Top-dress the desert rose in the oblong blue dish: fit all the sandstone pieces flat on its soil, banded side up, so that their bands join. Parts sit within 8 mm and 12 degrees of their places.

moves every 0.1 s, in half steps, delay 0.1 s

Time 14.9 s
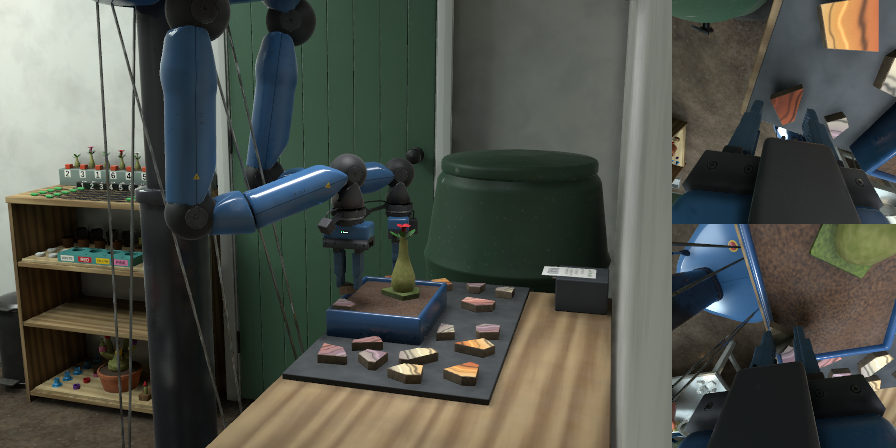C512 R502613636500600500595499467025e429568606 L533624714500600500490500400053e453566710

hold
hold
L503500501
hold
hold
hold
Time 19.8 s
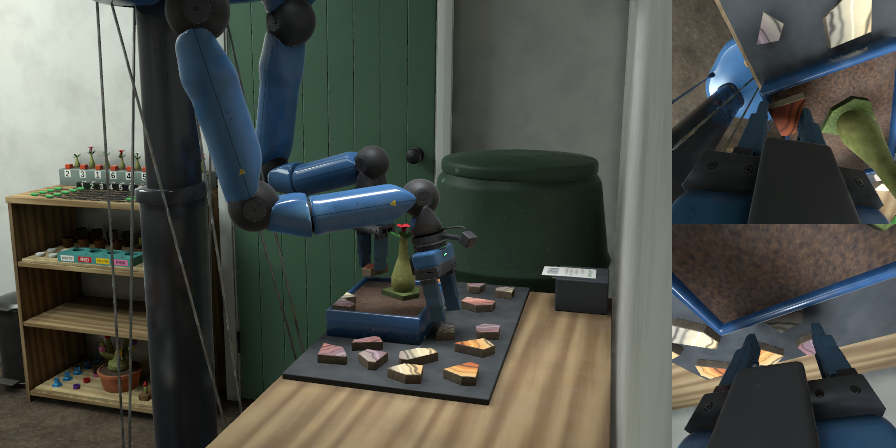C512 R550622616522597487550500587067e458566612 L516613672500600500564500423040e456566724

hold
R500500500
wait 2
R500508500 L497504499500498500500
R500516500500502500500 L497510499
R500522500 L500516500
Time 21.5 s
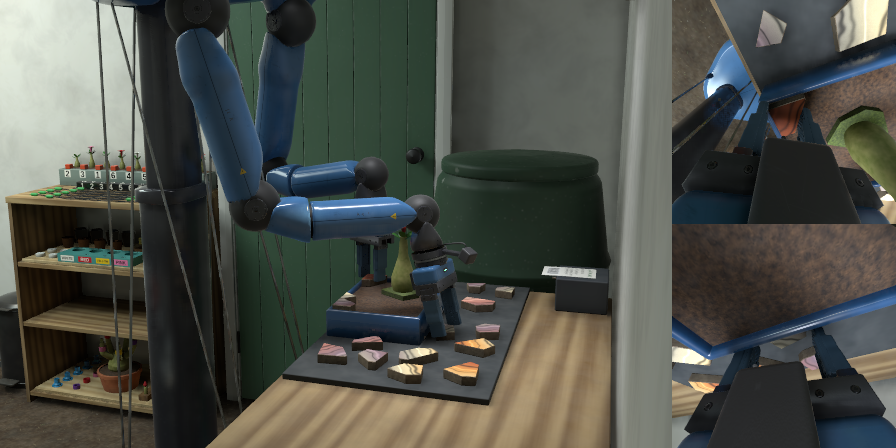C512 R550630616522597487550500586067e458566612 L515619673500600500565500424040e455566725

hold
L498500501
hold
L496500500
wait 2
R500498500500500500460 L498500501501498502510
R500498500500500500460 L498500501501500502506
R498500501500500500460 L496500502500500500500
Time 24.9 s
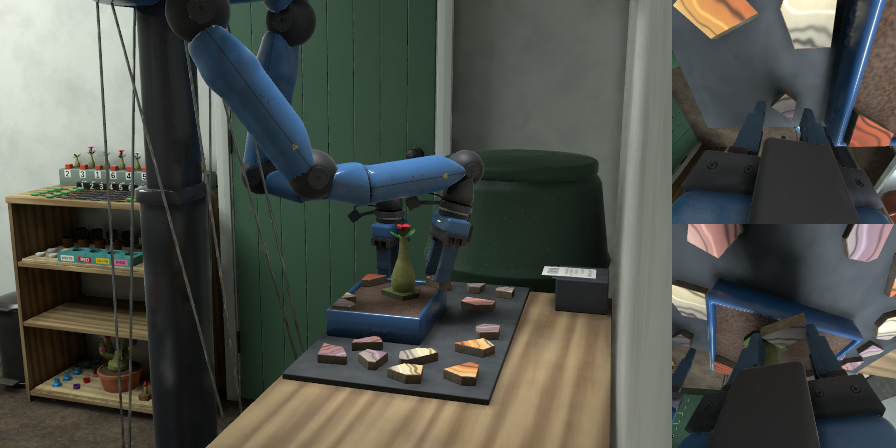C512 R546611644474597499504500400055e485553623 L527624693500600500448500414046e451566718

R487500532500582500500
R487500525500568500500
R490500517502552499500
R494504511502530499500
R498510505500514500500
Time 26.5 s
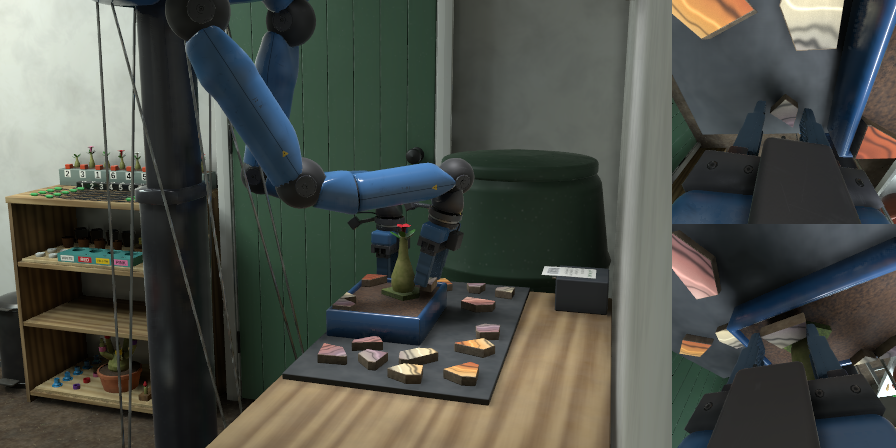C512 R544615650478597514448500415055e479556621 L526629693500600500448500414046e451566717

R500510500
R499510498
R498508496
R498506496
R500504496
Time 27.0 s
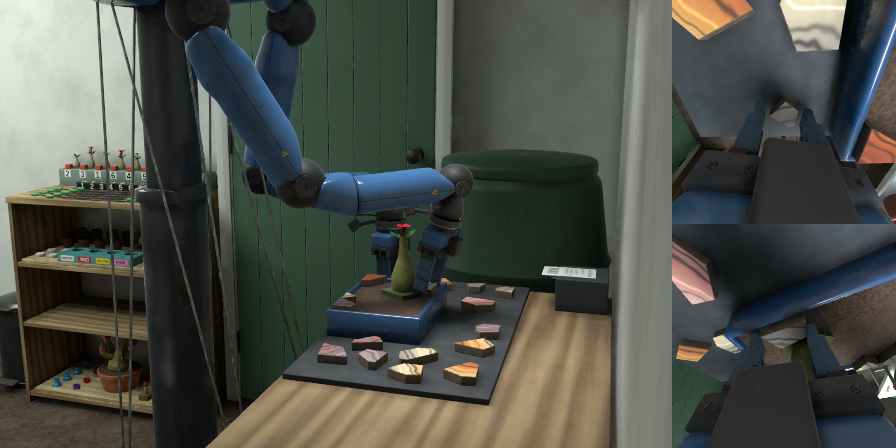C512 R543617650478597514448500415055e479557621 L527630693500600500448500414046e451566717

R499504498
R500502500
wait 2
R500502500500500500510 L500500500500500500460
R500502500500500500506 L500500500500500500460
L500500500500500500460
hold
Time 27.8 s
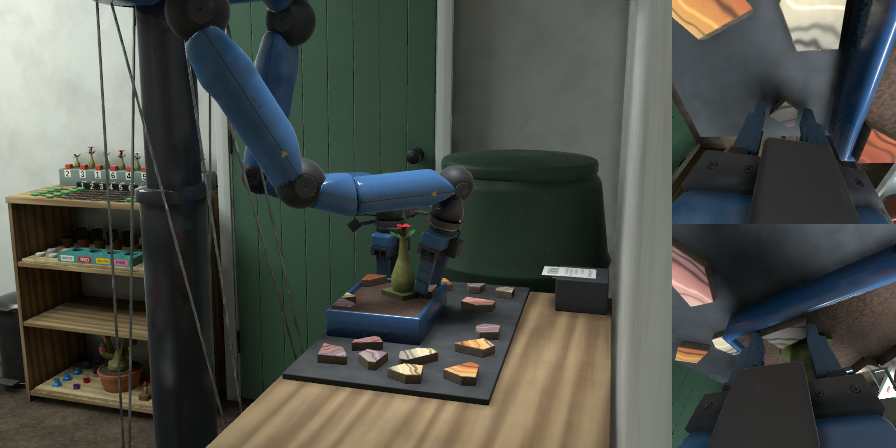C512 R544618650478597514448500415055e479557621 L526630693500600500448500414046e451566717

L500498500500500500466
hold
hold
hold
R498492501 L500500500
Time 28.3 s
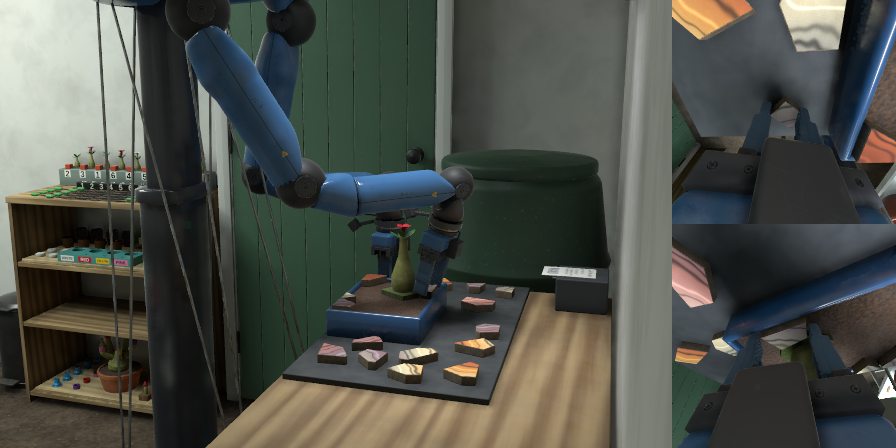C512 R544618650478597514448500415061e479557621 L527630693500600500448500414033e451566717

R497482499
R498476494 L500494500
R495476489 L500484500
R487484469497498499500 L497462497500496500500
R474494439497496497500 L491434489500490500500
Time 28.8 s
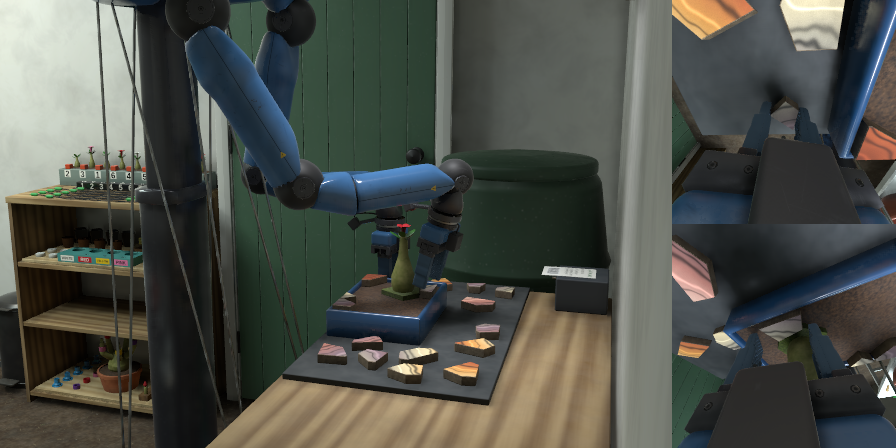C512 R543614648478597514448500415061e478557620 L527628693500600500448500414033e451566717

R462498412498496496500 L475422467500476500500
R455500395498496494500 L457430440500452500500
R454500393496496495500 L450452419498436501500
R457500401496496495500 L451480412498432501500
R462500405496494495500 L455496410498432501500
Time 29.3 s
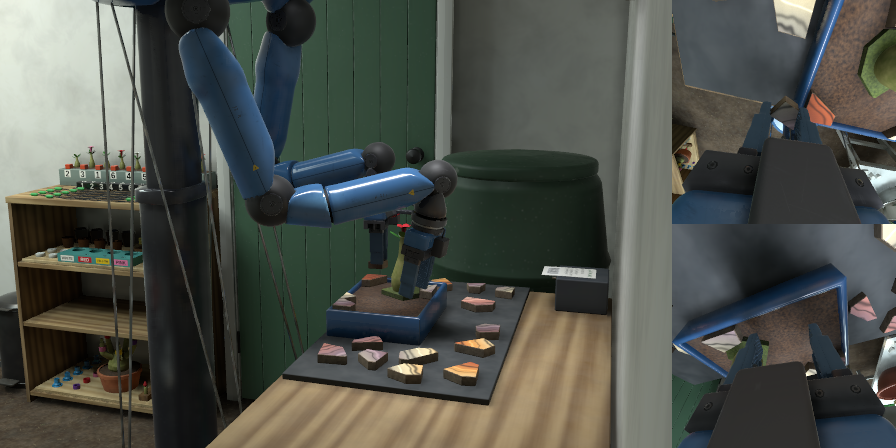C512 R533613625482598510451500413061e464564611 L518611681501600500480501402033e452565723

R462502405496494495500 L460500406498430501500
R461502404496496495500 L463500398498426501500
R458500396496496495500 L465500389498422501500
R454500389496494495500 L471500382499418503500
R454500393496494495500 L480500382498420501500
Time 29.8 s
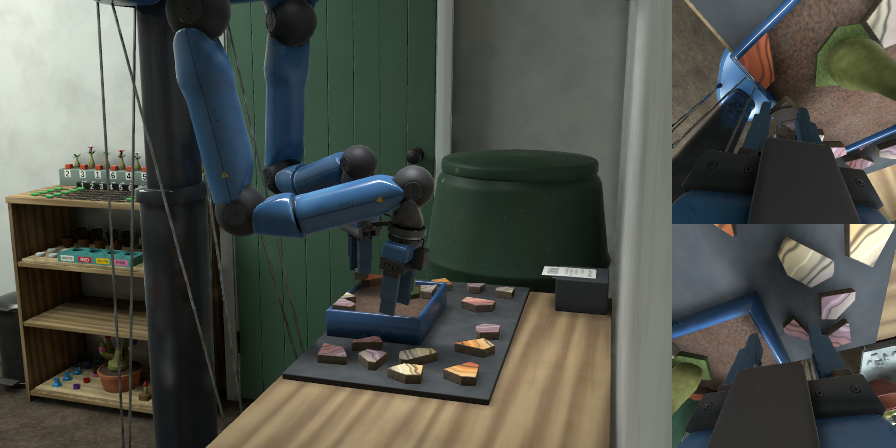C512 R521613595487599507455500411061e449567606 L507611651501600501553500415033e468568716

R459502404496496495500 L487500393498426501500
R473502433496496495500 L493504423498446501500
R486500462 L498510455498470501500
R494498485 L498510481498486501500
R499498498
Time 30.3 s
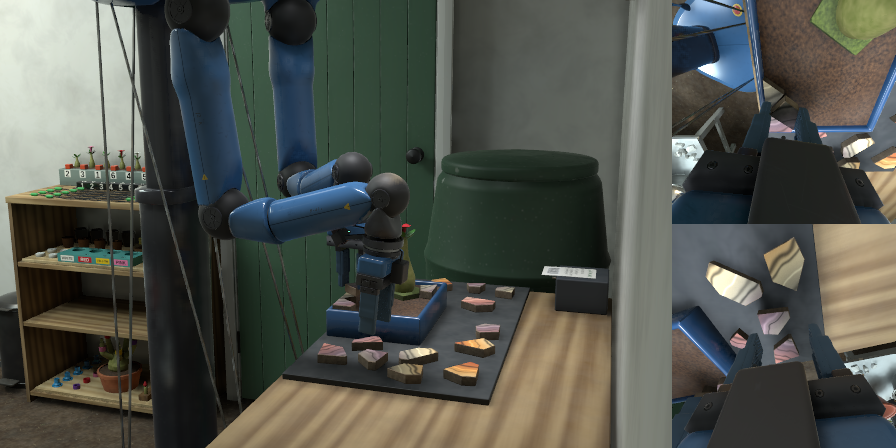C512 R513613576491599504458500409061e445568605 L504612631500600501587500450033e474568703

hold
hold
L501504497
L501508497
L501514497
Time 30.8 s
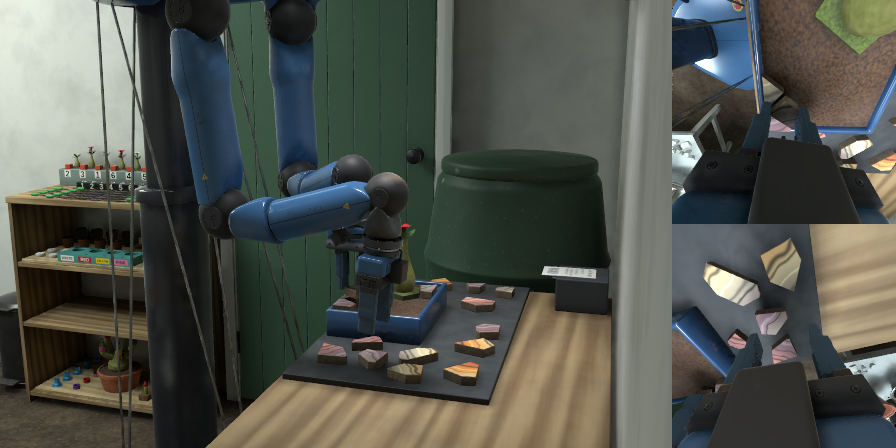C512 R512613576491600504458500409061e445568605 L504613630500600500588500452033e475568703

L500518500
L498516501
L498512501
L500506500
hold
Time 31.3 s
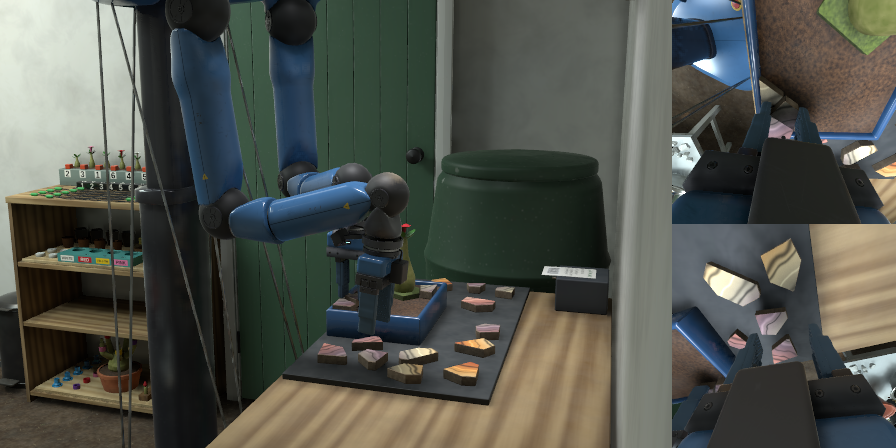C512 R513613576491600504458500409061e445568605 L504617630500600500588500452033e474568703

hold
L498500501500500500510
L498500501500500500506
hold
L500498500
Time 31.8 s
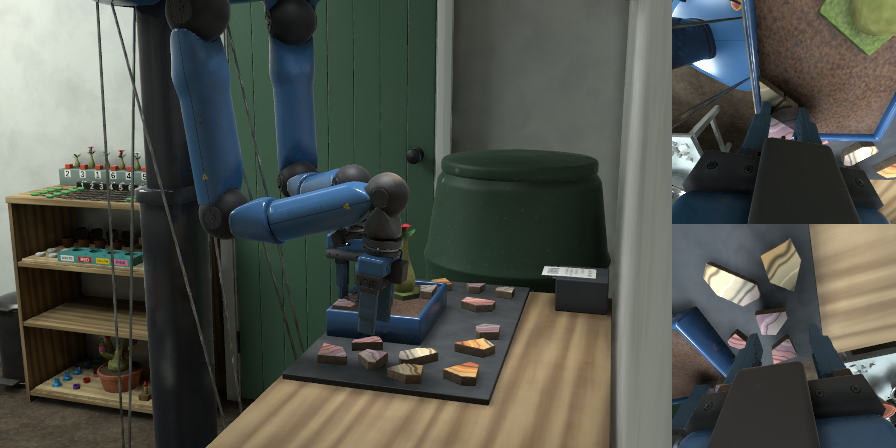C512 R513613576491600504458500409061e445568605 L504617630500600500588500452040e474568703

hold
L500490500
L500480500
L506482498500504500500
L512490493502512499500
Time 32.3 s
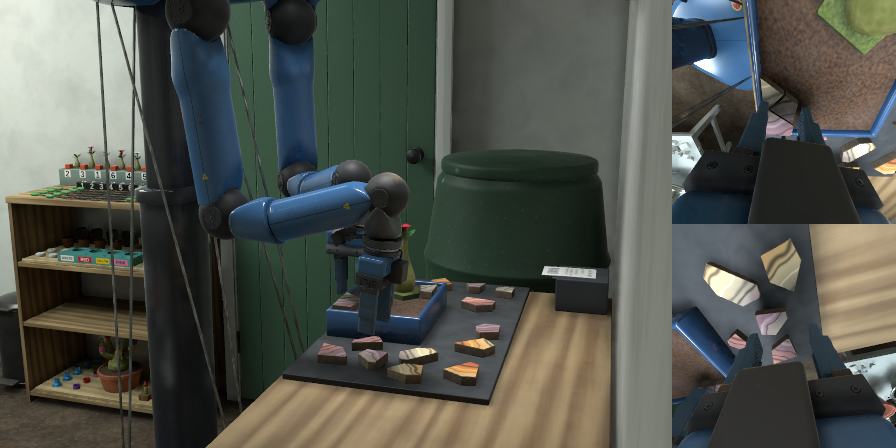C512 R513613576491600504458500409061e445568605 L504614630500600500587500452039e474568703

L532496482502528499500
R500502500500500500504 L553498471501546497528
R502508504 L572500460503562497500
R503518507 L584500453503572497500
R506536515 L590498451502578495500
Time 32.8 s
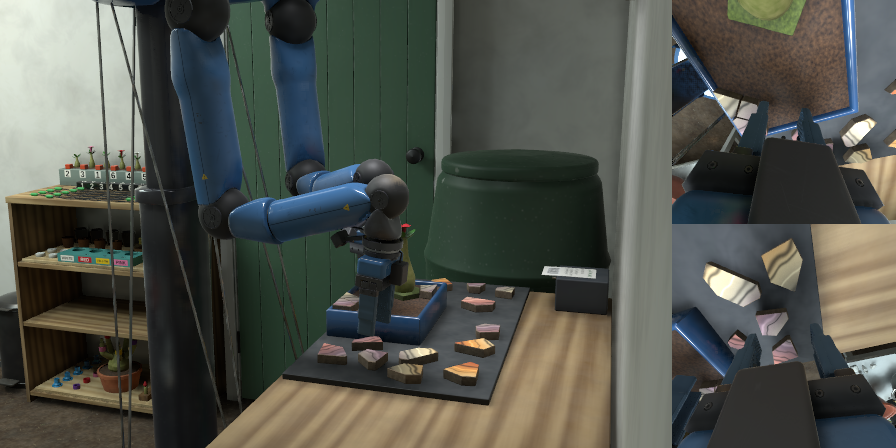C512 R513615577491599504458500409065e445568605 L520614621502600502555500417039e482565690

R507548521 L588498451502578495500
R504540520 L588500451500578496500
R503524512 L587504450499578494500
R502510506 L587516450499578494500
R501502502 L585528450498576494500
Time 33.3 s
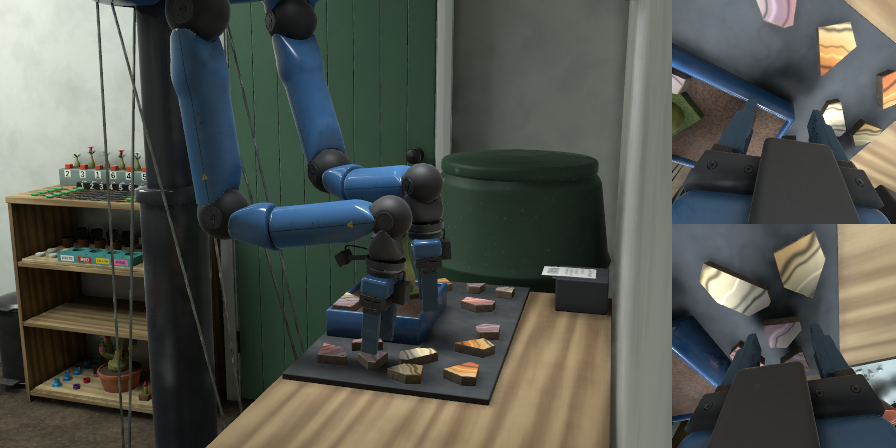C512 R514624580491599504458499409065e445568606 L542615608507600500491500400067e493559677

L576536454498568496500
L564538462498558496500
L542528476497538497500
L519516489497520497500
L505506496
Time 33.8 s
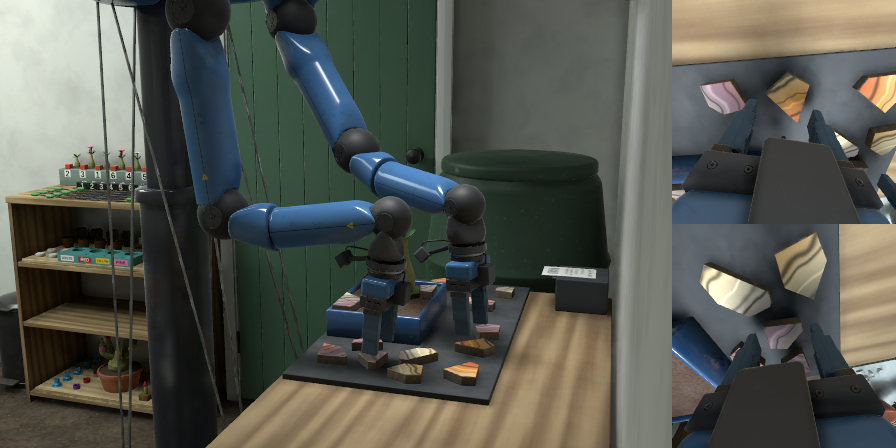C512 R514624580491599504458500409065e444568606 L560624599508600495443500418067e507547664

hold
L500498500500500500500
L500500500
hold
hold
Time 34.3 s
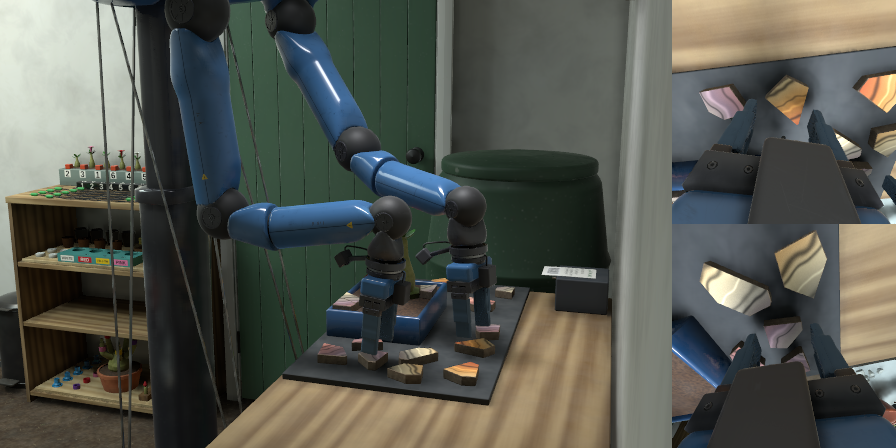C512 R514624581491600504458500409065e444568606 L560624599508600494441500419067e508546663

hold
L500508500
L500516500
L500522500
L500524500
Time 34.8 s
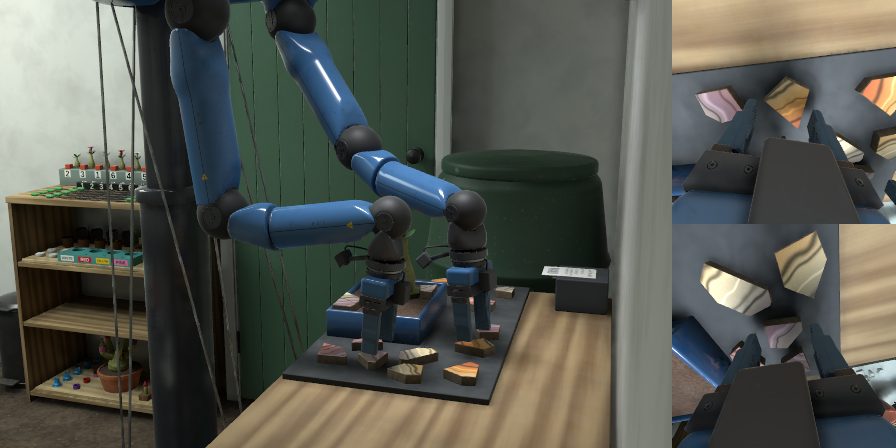C512 R514624581491600504458500409065e445568606 L560627598508600494441500419067e509544662

L500518500
L500510500500500500460
L500504500500500500460
L500500500500500500460
hold
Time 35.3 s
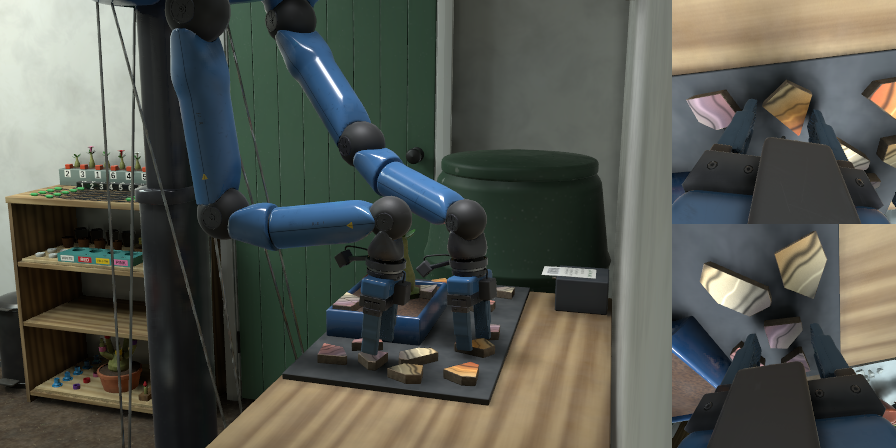C512 R514624581491600504458500409065e445568606 L560630598508600494441500419067e510543661

L498500501500500500460
L500500500500500500490
L500500500500500500490
L500492500500500500490
L498480501
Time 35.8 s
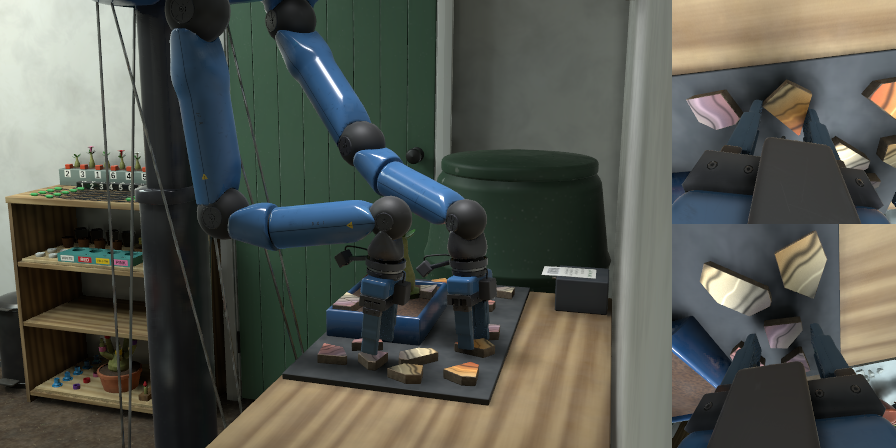C512 R514624581491600504458500409065e445568606 L560630598508600494441500419054e510543661

L501454506500502500500
L503430516499508498500
L506420543500518500500
L507426573500526500500
L510450598500536500500
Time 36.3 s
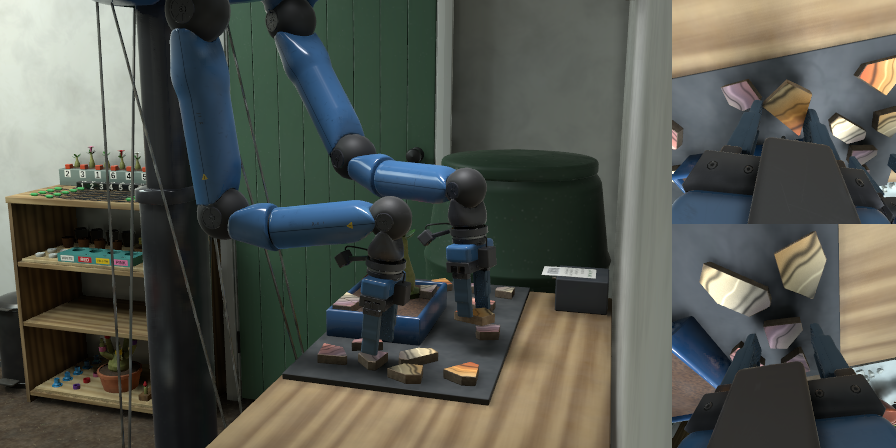C512 R514624580491599504458500409065e445568606 L561614605508599493434500425054e506550669

L505474613502542499500
L499490618503544501500
L492498619503544501500
L483502618500544500500
L477502619500540500500
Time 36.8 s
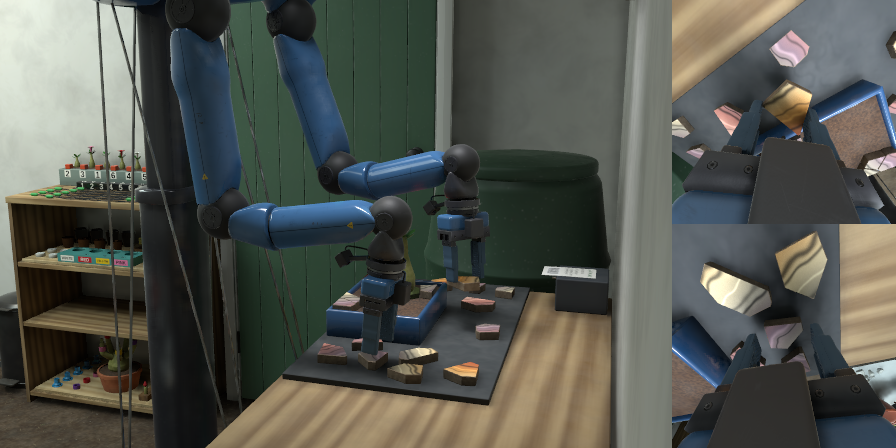C512 R514624581491599504458500409065e445568606 L561609636504599491410500456054e498562689

L467502616502528499500
L456500610502518499500
L438500599
L422502581501504502500
L416508547
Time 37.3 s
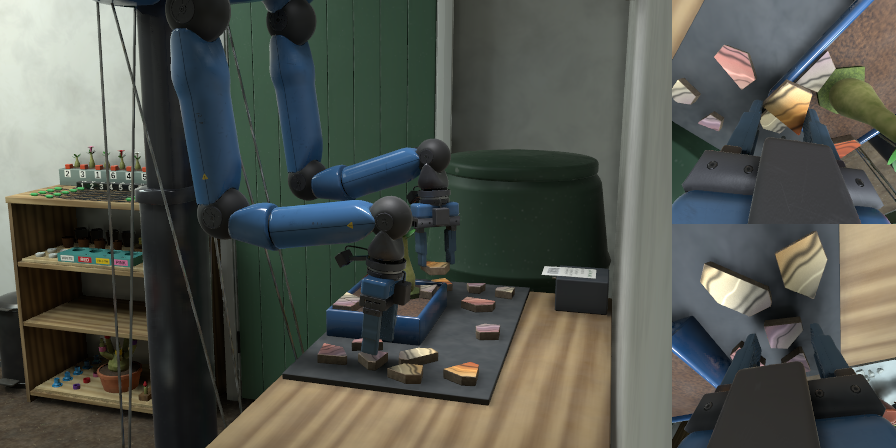C512 R514624581491599504458500409065e445568606 L548609665503599490403500475054e480568706

L418512518
L444516500
L472516497
L490510498
hold
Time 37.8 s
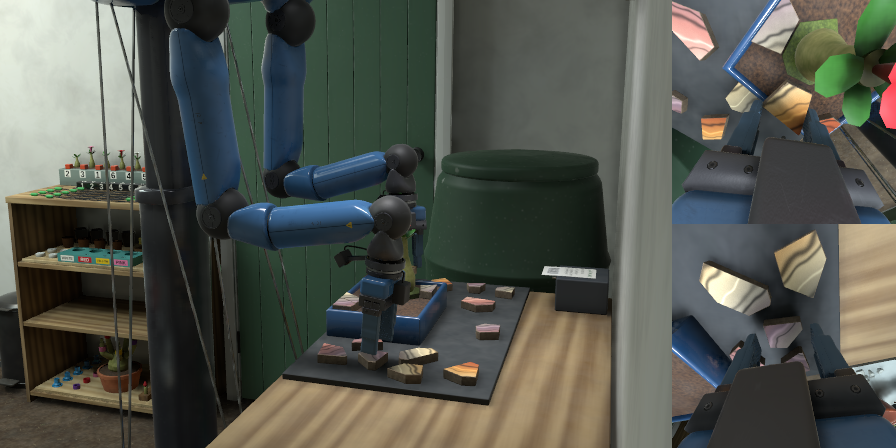C512 R514624580491600504458500409065e444568606 L532612669502599490403500476054e464568715

hold
hold
R500506500 L500502500
R499516498 L500508500500498500500
R500522500 L502510499
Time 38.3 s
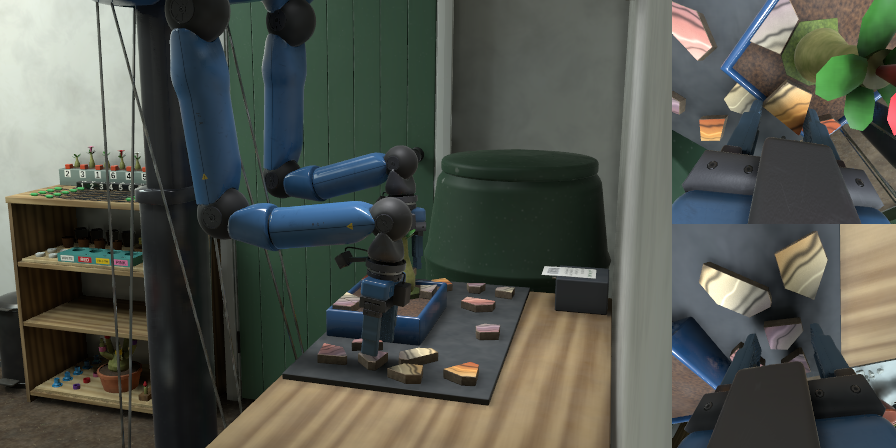C512 R514625581491599504458500409065e445568606 L533613669502599490403500475054e464568715

R500524500 L500510500
R500518500 L500510500
R500510500 L500512500
L500512500
L498510501
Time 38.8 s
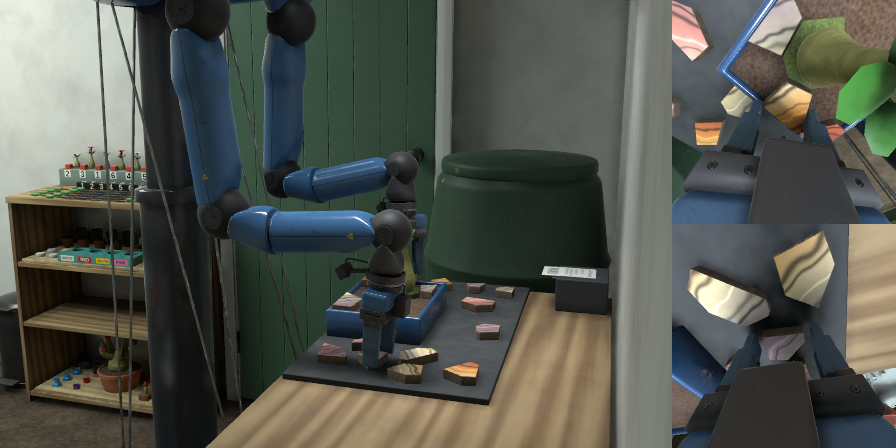C512 R514630580491599504458500409065e445568606 L533616668502599490403500475054e464568715

L500510500
L500508500
L500504500
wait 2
R500500500500500500460 L500502500500500500510
R500500500500500500460 L500502500500500500506
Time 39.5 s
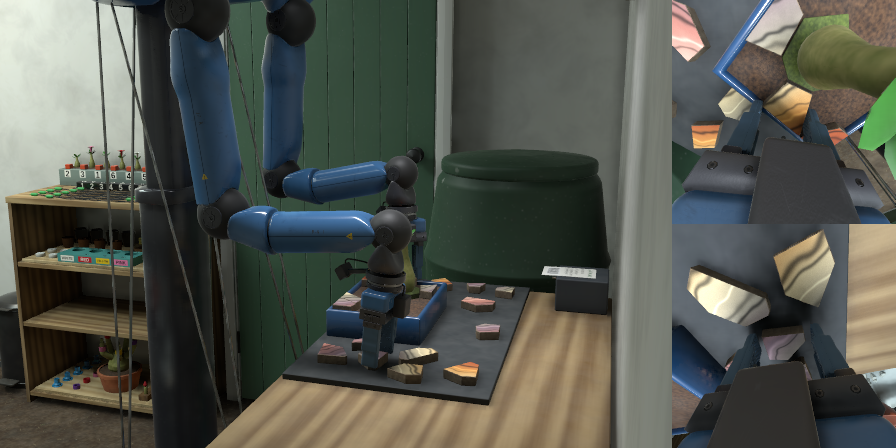C512 R514630580491600504458500409065e445568606 L533618669502599490403500475054e463568716

R500500500500500500460
hold
R500498500500500500460
R500498500500500500490
R500494500500500500490 L500492500
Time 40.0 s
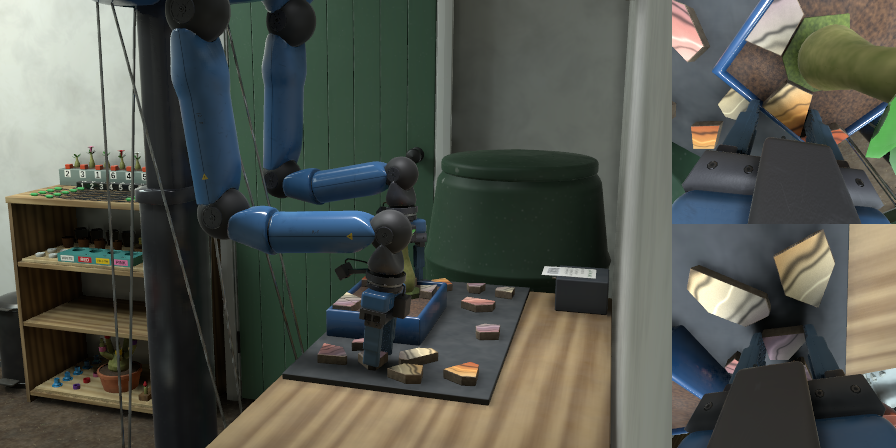C512 R514630580491600504458500409052e445568606 L533619669502600490403500475060e463568716

R500486500500500500490 L500482500
R502466504500504500500 L503478501500502500500
R504438509500508500500 L506478504502508499500
R509426527500520500500 L517484510504520500500
R520430552500540500500 L534494518507538501500
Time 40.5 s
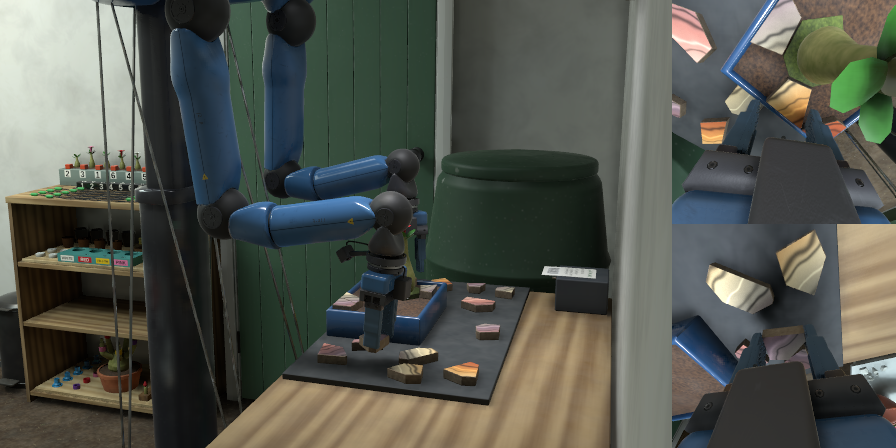C512 R515620582491600504454500411052e445568606 L534614669502600491402500479060e464568715

R531450576503560501500 L545500524509552501507
R538474593503572501500 L553500527511560500500
R538492599500578500500 L547506523510552498500
R539498601502580499500 L530516515506534498500
R539500601502580499500 L514530507504518498500
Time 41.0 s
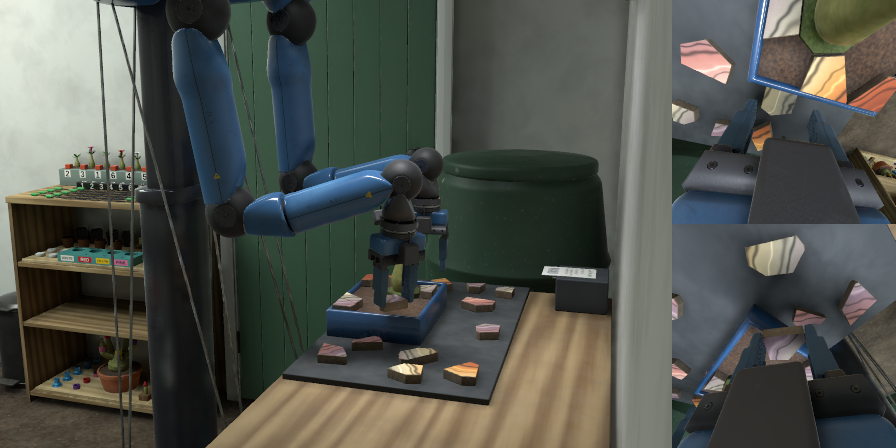C512 R524611605495600508410499455052e448567607 L546615675500600499403500525067e474568710

R539500601502580499500 L503542503
R539500596501576497500 L498542501
R534500585502568499500 L498528501
R526504565502552499500 L500514500
R516510537502530499500
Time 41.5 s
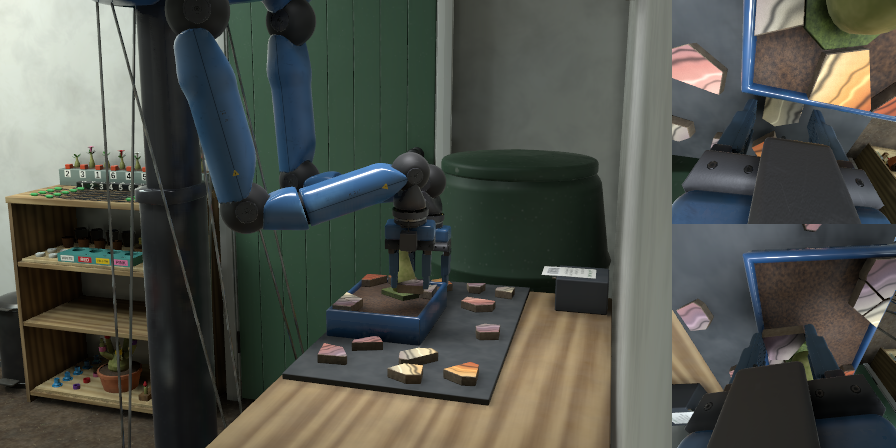C512 R534611630502600509403500523052e454566611 L547624676500600500405500530067e475568709

R507508517502514499500
hold
R500500500
hold
hold
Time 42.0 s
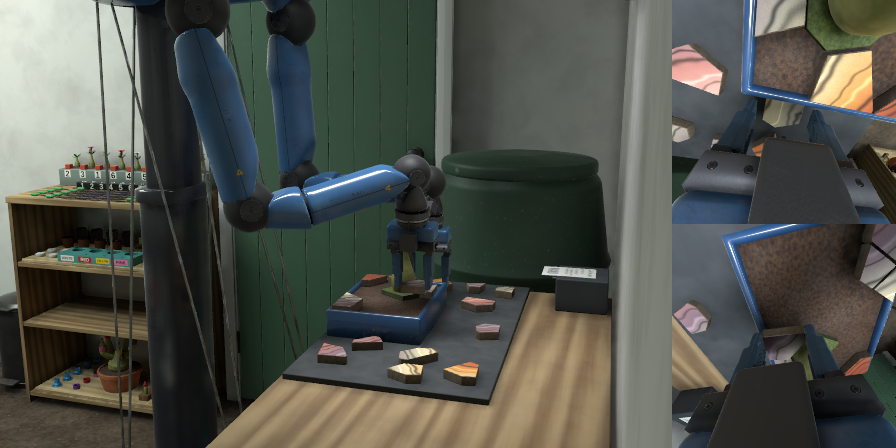C512 R535612634503599510405500533052e456566613 L547624676500600500405500530067e474568709

R501506502 L500508500500502500500
R503510501 L498516501
R503514501 L498520501
R500518500 L500520500
R500516500 L500516500
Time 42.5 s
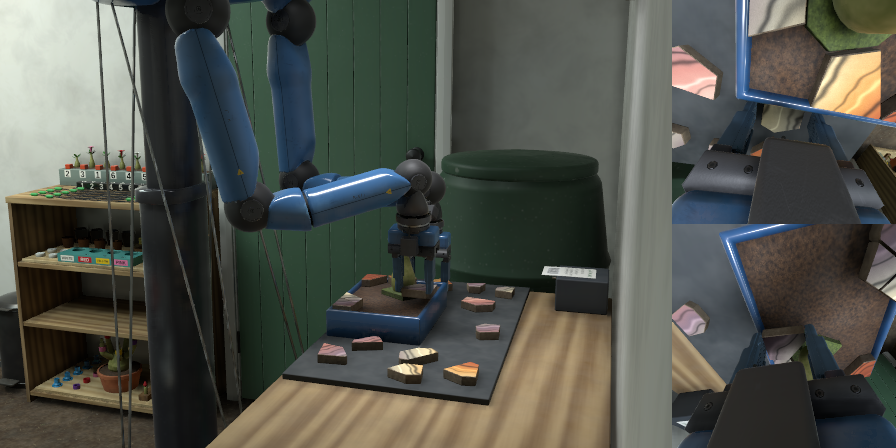C512 R536615634503599510405500532052e456566613 L547628676500600500405500531067e474568709

R500512500 L502508499
R501508502 L500504500
R502506504
R501504502
R501504502
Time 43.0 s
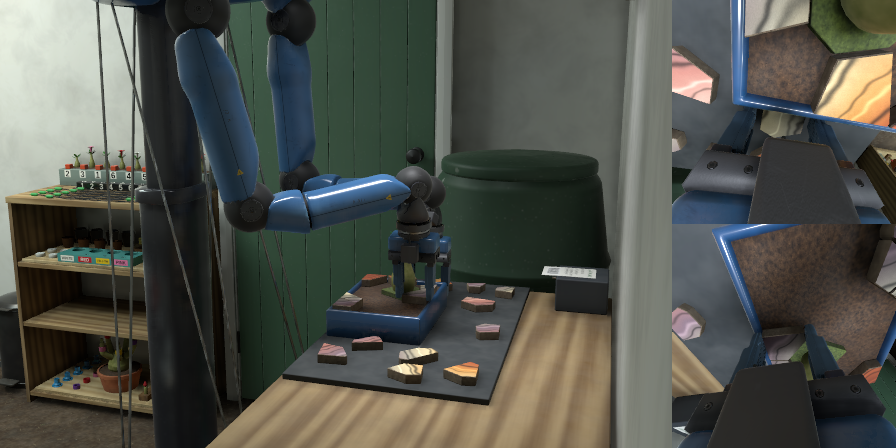C512 R536618634503599510405500532052e456566613 L547630676500600500405500531067e474568709

hold
R500500500
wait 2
R500500500498500501510 L500498500500500500460
R500500500498500501506 L500498500500500500460
L500500500500500500460
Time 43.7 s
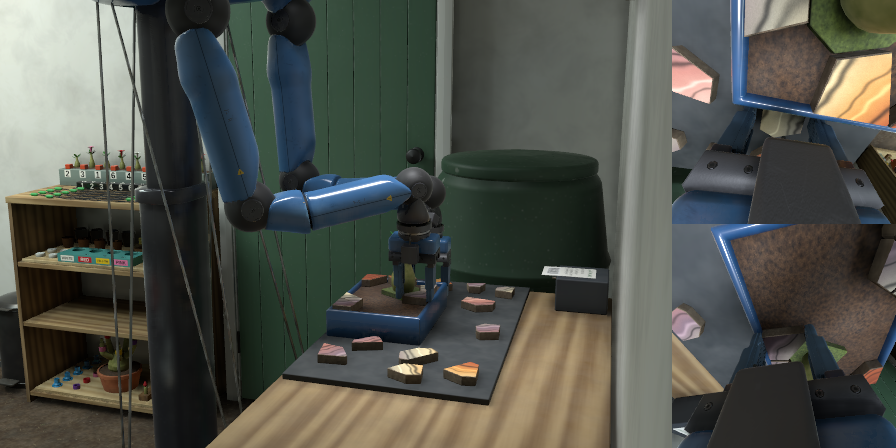C512 R536619634503600509405500532052e456566613 L547630676500600500405500531067e474568709

hold
hold
L500498500500500500460
L500498500500500500490
L500500500500500500490
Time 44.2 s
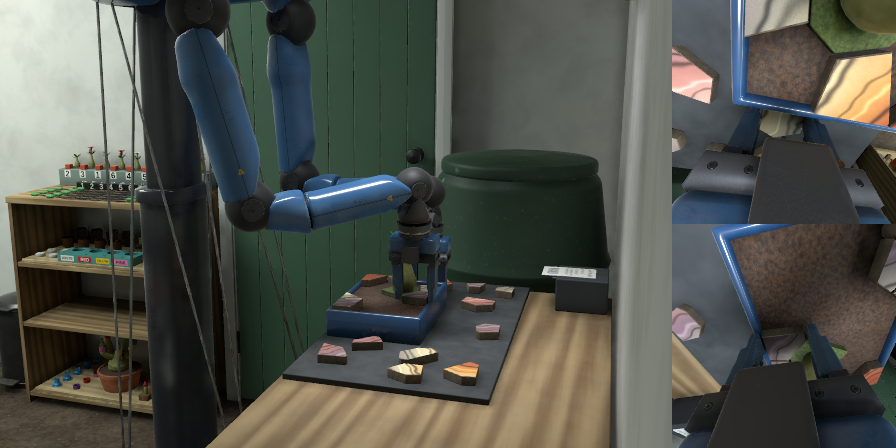C512 R536619634503600509405500532058e456566613 L547630676500600500405500531054e474568709

R500494500 L500494500500500500490
R500486500 L500484500
R498476496 L500464500500498500500
R499472492498498501500 L500436500500496500500
R497478473494490501500 L499416498500486500500
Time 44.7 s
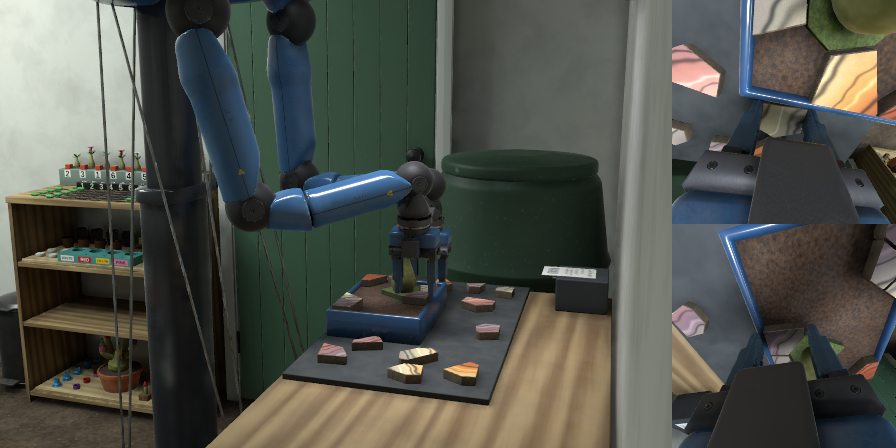C512 R536615634503600509405500532058e456566613 L547624676500600500405500530054e474568709

R496490445488478503500 L498410496500468500500
R497498416480466504530 L499426492500450500500
R503500394473458503500 L499454487501432502500
R501500382470454502500 L499478487501420502500
R498500379468452501500 L499492487500414500500
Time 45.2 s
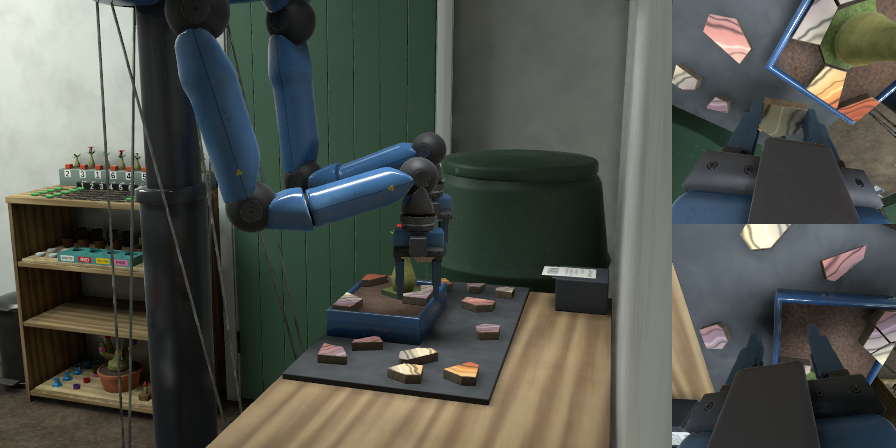C512 R536613613500600492400501504058e457566611 L547606674500600500401500485054e477568708

R490506385469454498500 L499498487500410500500
R482518397472458495500 L496500486500408500500
R479532422478466494500 L496500486500410500500
R482542453487478495500 L497498488499410498500
R490540476492490497500 L499498487497410499500
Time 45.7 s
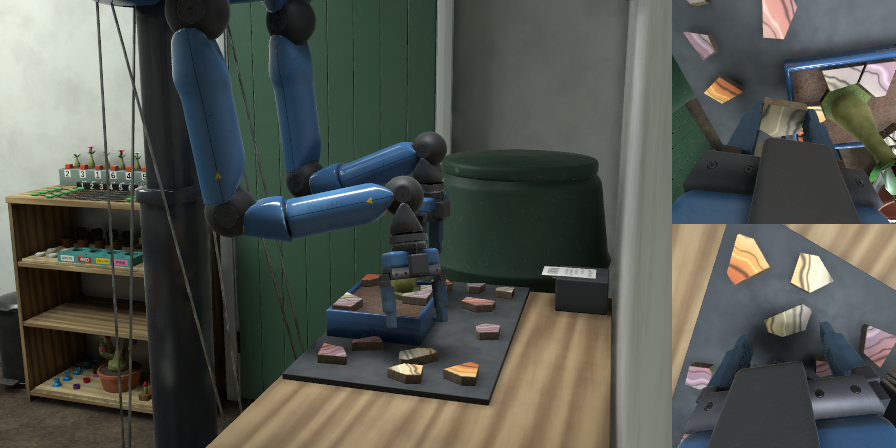C512 R532619586511595470406500466088e446568608 L546605670500600500454501411054e478568707

R496526491 L499500487498410501500
R500512500 L499500487500408500500
R501504502500500500500 L499500487500408500500
L498498486498410501500
L496498486498410501500
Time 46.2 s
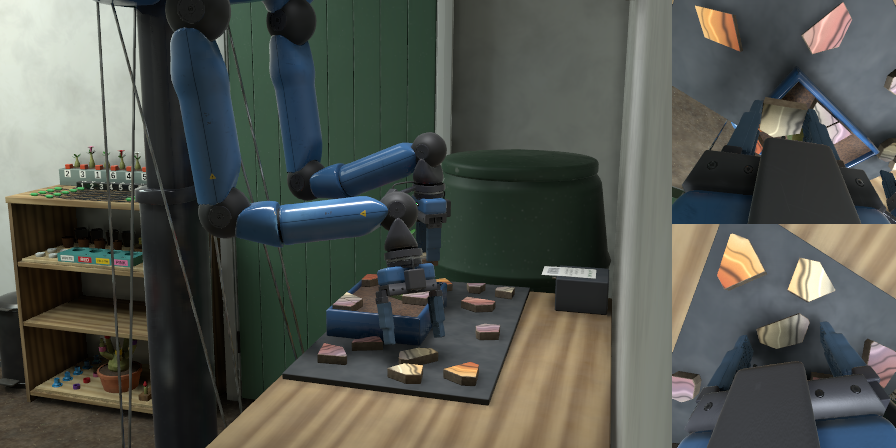C512 R531623585512594469407500464088e445568608 L546606667500600500530500405054e479568706

L497500488500412500500
L499502487500414500500
L500512489500424500500
L499526492500440500500
L498532494500460500500
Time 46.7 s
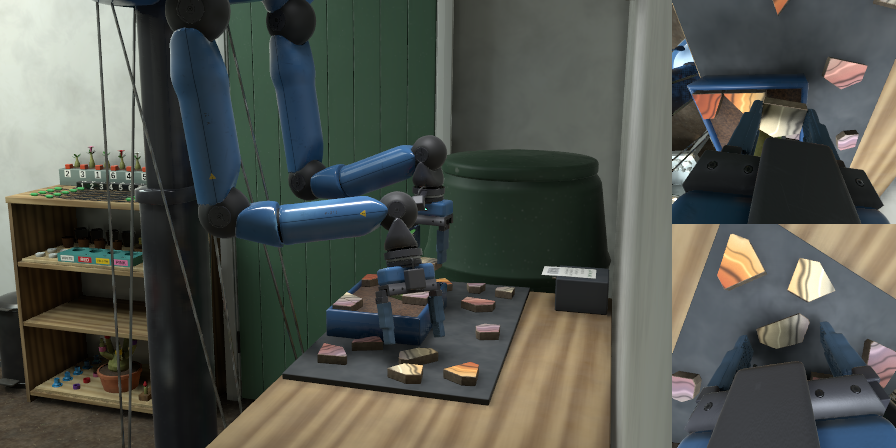C512 R531623585512594469407500464088e445568608 L545609663500600500591500458054e480568705

L498526496500480500500
L499514498500492500500
L498504501
hold
hold
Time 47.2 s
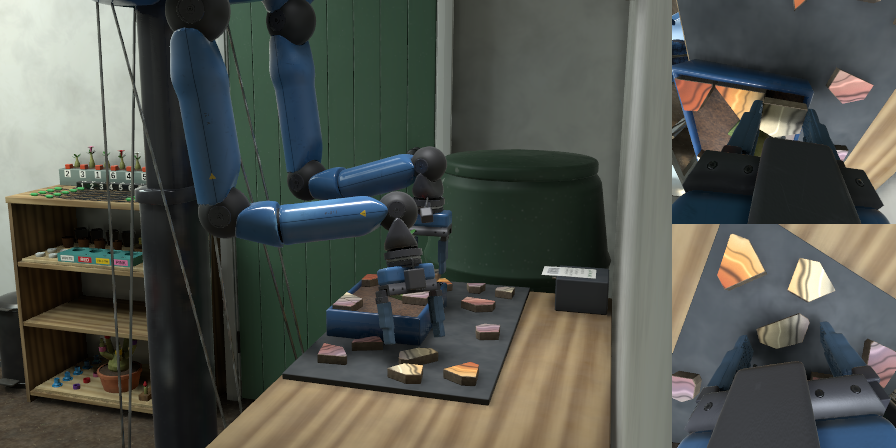C512 R531623585512594469407500464088e445568608 L545613663500600500594500467054e479568706

hold
R499510498 L502502499500498500500
R501520497 L503506501
R502526499 L503510501
R500528500 L500512500
R498522501 L498512501
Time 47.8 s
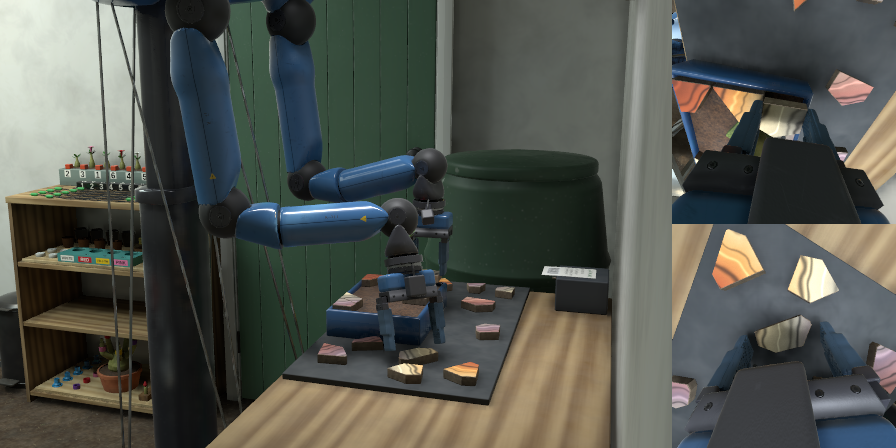C512 R532627584512594469407500464088e445568608 L546614663500600500595500468054e479568706

R500512500 L498510501
R500504500 L500508500
L500508500
hold
hold
